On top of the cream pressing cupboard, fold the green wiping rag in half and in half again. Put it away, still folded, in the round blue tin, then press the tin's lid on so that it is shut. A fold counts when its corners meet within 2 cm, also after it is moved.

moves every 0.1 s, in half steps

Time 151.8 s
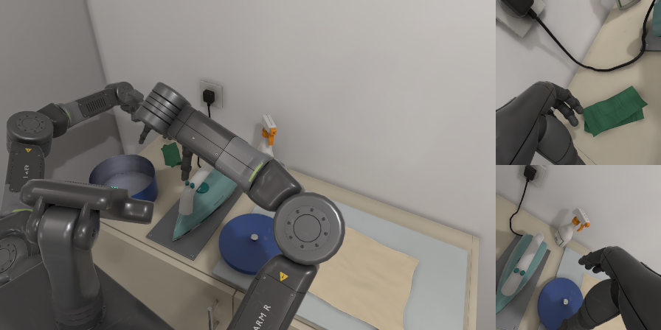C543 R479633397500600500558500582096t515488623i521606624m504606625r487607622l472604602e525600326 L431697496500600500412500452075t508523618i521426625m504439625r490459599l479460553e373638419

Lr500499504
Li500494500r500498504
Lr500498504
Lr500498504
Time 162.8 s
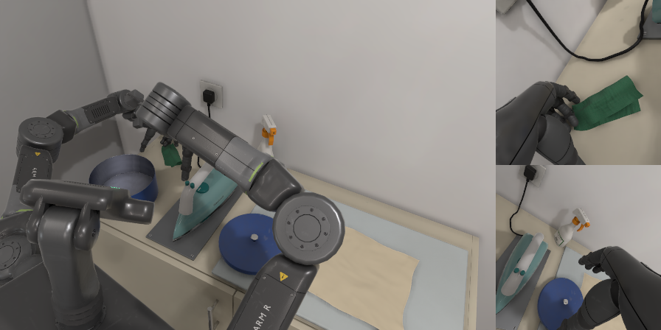C543 R479633397500600500558500582096t515488623i521606624m504606625r487607622l472604602e525600326 L430706496500600494413497452086t508523618i521403625m504439625r488445622l479460553e376643420

L500458497506500500500
L501454496508500500500
L501456496
L499462496506500500500
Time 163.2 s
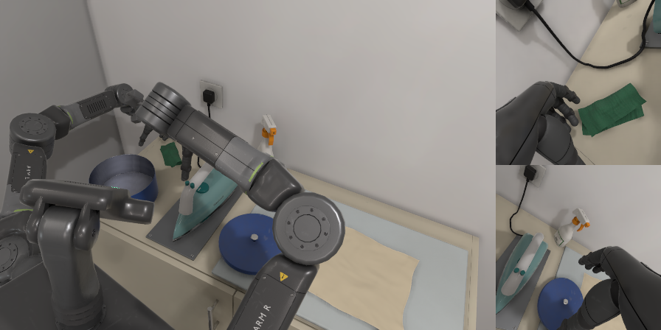C543 R479633397500600500558500582096t515488623i521606624m504606625r487607622l472604602e525600326 L430699496500600498413499452086t508523618i521404625m504439625r488445622l479460553e373639419

L499468496
L500480497503500500500
L501490496
hold
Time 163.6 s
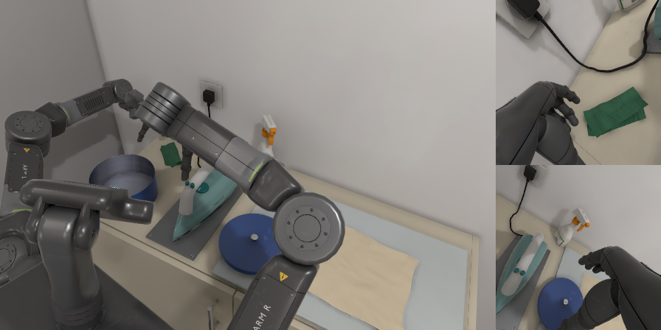C543 R479633397500600500558500582096t515488623i521606624m504606625r487607622l472604602e525600326 L430695496500600500413500451086t508523618i521404625m504439625r488445622l479460553e372638418

hold
hold
Li500511501
Li501514501
Li500514501
